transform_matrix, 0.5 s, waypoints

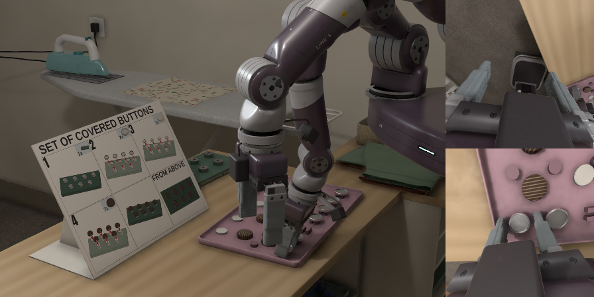R 335 -141 806, 18 -19 -97, -70 -71 1, 47. L 535 192 1039, 0 0 -100, 0 -100 0, 94. Base. Camera 910 1104 1503, -31 -89 -33, -95 33 0
right matrix: 0.689 -0.703 0.177 0.335 -0.677 -0.712 -0.189 -0.141 0.259 0.010 -0.966 0.806; gripper: 0.047
left matrix: 1.000 0.000 -0.002 0.535 0.000 -1.000 0.000 0.192 -0.002 0.000 -1.000 1.039; gripper: 0.094
base: 0.000 0.000 0.000

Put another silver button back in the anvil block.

right matrix: 0.687 -0.705 0.176 0.335 -0.680 -0.709 -0.187 -0.141 0.257 0.009 -0.966 0.812; gripper: 0.025
left matrix: 1.000 0.000 -0.001 0.535 0.000 -1.000 0.000 0.191 -0.001 0.000 -1.000 1.039
